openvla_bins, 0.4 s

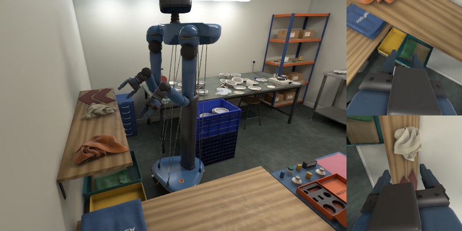R -358 -164 1375, -71 69 -13, -49 -62 -62, 82. L -182 4 1145, -58 80 -16, -64 -33 70, 44. Base. Camera 1676, -2 -90 -44

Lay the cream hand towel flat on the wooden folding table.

137 155 129 114 131 154 231 128 128 128 128 128 128 119 128 128 128
